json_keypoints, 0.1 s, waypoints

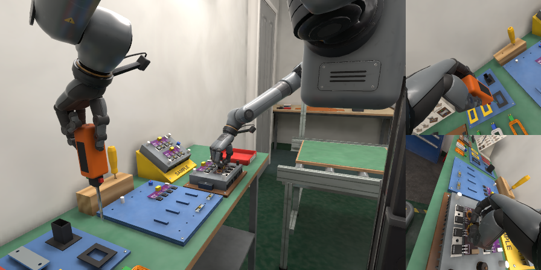R 458 -153 54, 0 1 -100, 34 94 1, 0, tips 17 34 108, 24 53 109, 6 44 69, -13 41 62. L 484 389 289, -3 -2 -100, -100 -9 3, 35, tips 15 -21 123, 26 -71 124, 6 -73 124, -14 -43 57. Base. Camera 38 665 414, 51 -82 -24, -85 -52 -2
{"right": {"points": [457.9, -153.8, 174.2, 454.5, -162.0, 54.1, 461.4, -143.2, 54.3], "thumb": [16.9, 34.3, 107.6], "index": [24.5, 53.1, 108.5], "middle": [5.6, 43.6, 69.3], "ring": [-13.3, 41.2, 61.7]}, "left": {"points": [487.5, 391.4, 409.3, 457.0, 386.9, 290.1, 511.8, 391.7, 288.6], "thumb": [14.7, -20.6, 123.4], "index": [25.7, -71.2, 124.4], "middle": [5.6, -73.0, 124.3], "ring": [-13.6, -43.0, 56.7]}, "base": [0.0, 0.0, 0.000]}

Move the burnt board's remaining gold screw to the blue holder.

{"right": {"points": [457.2, -145.3, 191.1, 452.9, -154.2, 71.1, 459.5, -134.4, 71.2], "thumb": [17.2, 36.2, 106.8], "index": [24.5, 51.1, 107.4], "middle": [5.6, 43.6, 69.8], "ring": [-13.2, 41.2, 61.6]}, "left": {"points": [487.2, 391.6, 410.6, 463.3, 387.5, 291.3, 503.8, 391.1, 290.0], "thumb": [23.4, -71.9, 98.6], "index": [23.8, -44.1, 114.5], "middle": [5.6, -46.4, 113.3], "ring": [-13.5, -43.0, 56.7]}, "base": [0.4, 0.0, 0.001]}
